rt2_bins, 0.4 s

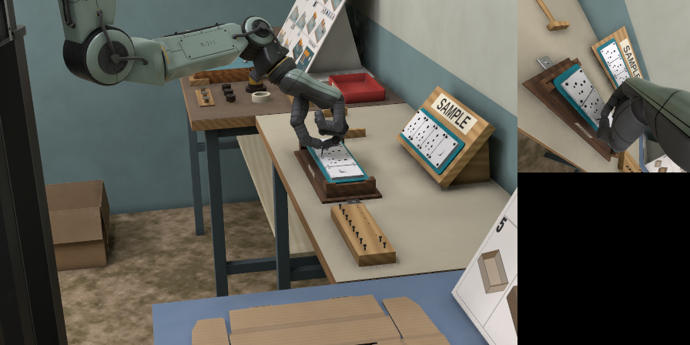R 481 211 55, 10 -42 -90, 97 23 -1, 0, tips 22 47 129, 25 65 132, 8 53 85, -14 49 75. Base. Camera 528 -1388 619, -10 93 -36, 99 9 -4

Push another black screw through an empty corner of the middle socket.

0 128 128 125 128 128 128 255 128 128 128 128 128 128 128 128 128 128 128 128 128 128 128
